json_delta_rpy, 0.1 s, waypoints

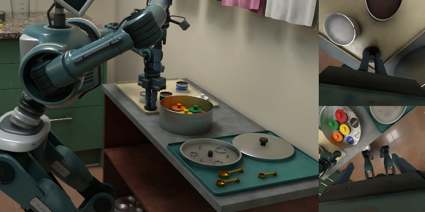R 352 8 1038, 0 0 -100, 0 -100 0, 110. L 336 285 785, 1 0 -100, 79 -62 0, 16. Base. Camera 353 -1499 1441, 1 94 -35, 100 1 6

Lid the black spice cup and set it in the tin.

{"right": {"position": {"x": -0.1, "y": 0.0, "z": 0.0}}, "left": {"position": {"x": -0.1, "y": 10.0, "z": 30.0}, "rotation": {"roll": 0.2, "pitch": 0.1, "yaw": 0.0}, "grip": 0.00}, "base": {"forward": -0.7, "left": -0.6, "turn_left": 0.0}}
